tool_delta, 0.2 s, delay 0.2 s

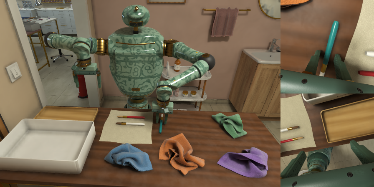R -280 466 870, 1 100 1, -100 1 6, 110. L 119 662 806, 0 100 1, -99 0 16, 35. Base. Camera 686, 0 51 86, 100 0 0

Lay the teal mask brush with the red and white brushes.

R500500500 L500500512500500500500 B500500500
